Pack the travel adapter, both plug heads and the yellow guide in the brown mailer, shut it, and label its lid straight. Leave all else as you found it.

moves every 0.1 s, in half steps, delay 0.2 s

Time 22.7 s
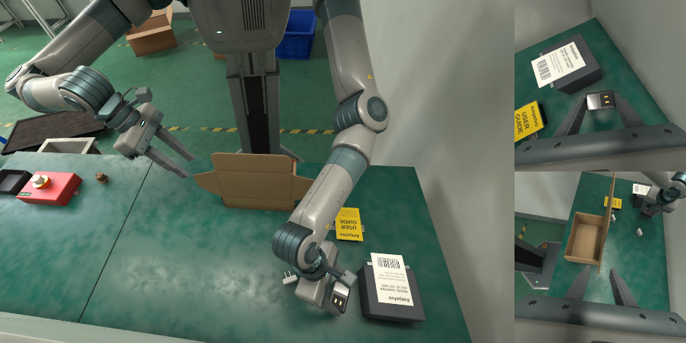C555 R445626342547588494489499401046e343587389 L540671271543588478455500411065e556602358

L528358574507558509500e639458532
L528362590507556507500e634456541
L523374606505556508500
L518384621503554508500
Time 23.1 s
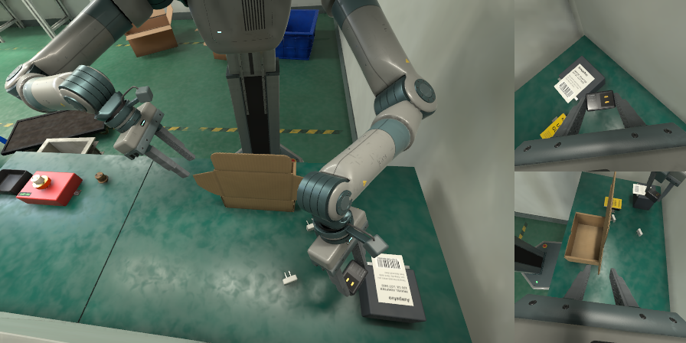C555 R445626342547588494489499401046e343587389 L544647279530590469430499429065e581596362

L511398634502552506500e613456559
L504410644502550506500e609442559
L491430651502550504500e595448558
L477448656500548504500e577464556
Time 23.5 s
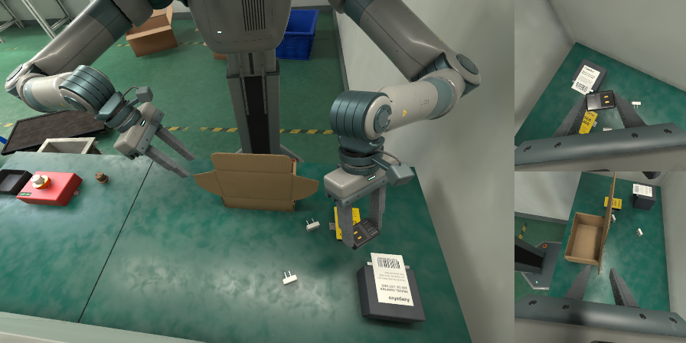C555 R445626342547588494489499401046e343587389 L547627297515591462411496455065e602590371

L466470643500542504500
L460488620500534504500
L452506598500528502500
L441518589500526502500
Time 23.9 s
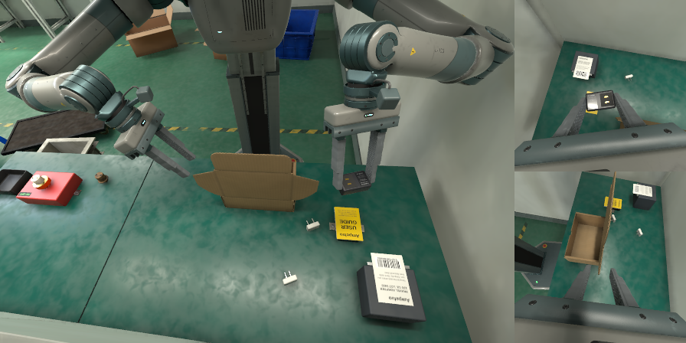C555 R445626343546588494489499401046e343587389 L544617322503591459402494481065e617583381

L421536585498528500500
L399556585496532500500
L380574572494536501500
L370586557494536499500
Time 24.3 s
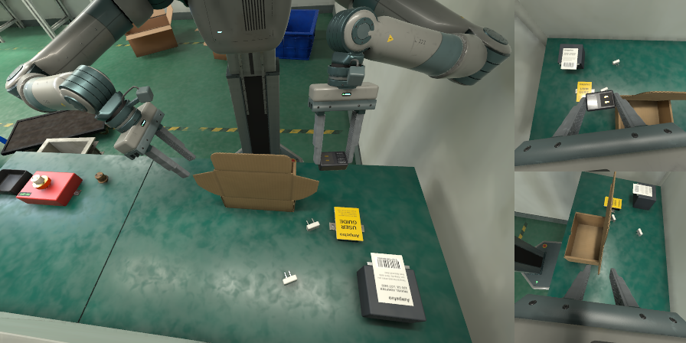C555 R445626342546588494489499401046e343587389 L535620338495591459400493497065e617586382

L366592535494534499500
L365598519492530497500e397580471
L374594507492528497500
L386586500492524495500
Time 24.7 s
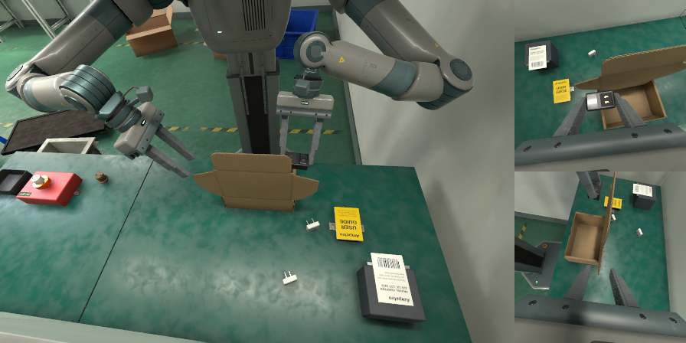C555 R445626342546588494489499401046e343587389 L514634348487590457402495518065e603600377

L407570498494520497500
L432552498494514497500
L460532497496510498500
L482514498
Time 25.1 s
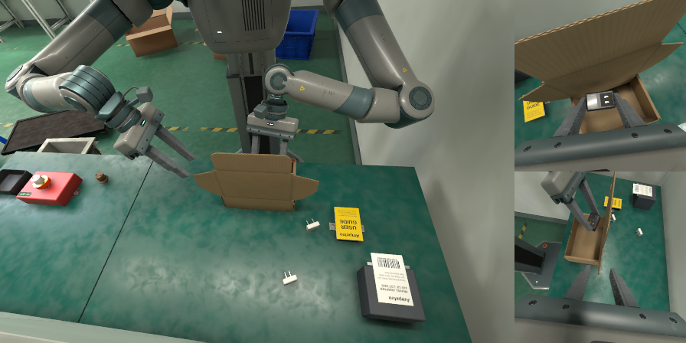C555 R445626342546588494489499401046e343587389 L493649348484588456405499533065e586611373

hold
L500498502
hold
hold
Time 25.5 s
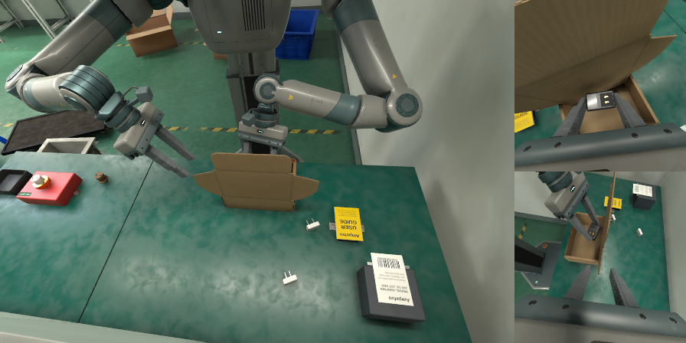C555 R445626342546588494489499401046e343587389 L488654348482588455407500537065e582613373

L500530502
L500564502
L502592502e513532535
L502596502e513532537
L502586502e511526531
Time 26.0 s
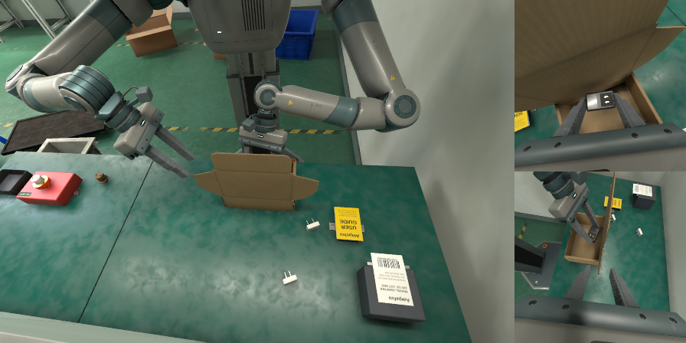C555 R445626342546588494489499401046e343587389 L488660348483588455407500536065e582616375

L502570502
L502554502
L502540502500500500513
L502524504
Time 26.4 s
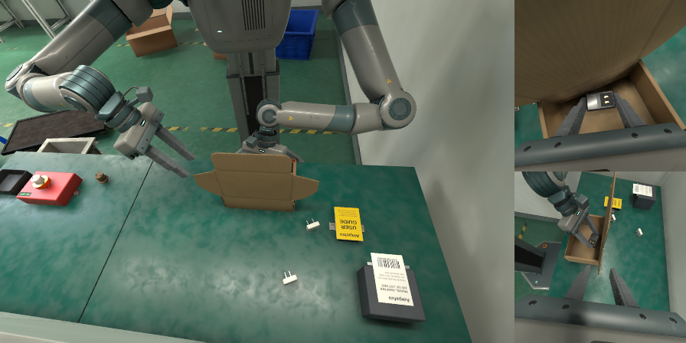C555 R445626342546588494489499401046e343587389 L488675348483588455407500537065e584621380

L502510502
hold
hold
hold
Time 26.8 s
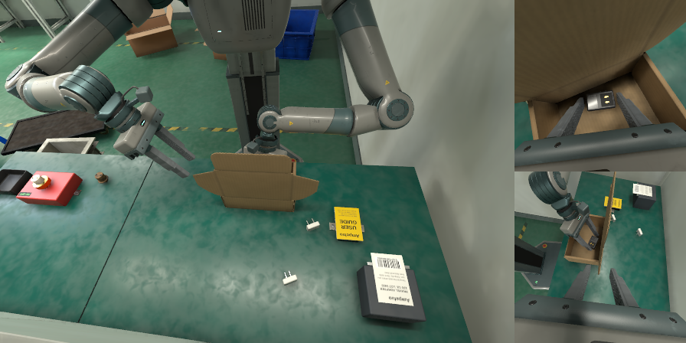C555 R445626342546588494489499401046e343587389 L488679348483588455407500537078e584623382

L500466502
L500430502
L500390502e496460458
L503370508502506500500e498444448
L506358520504522500500e513422443
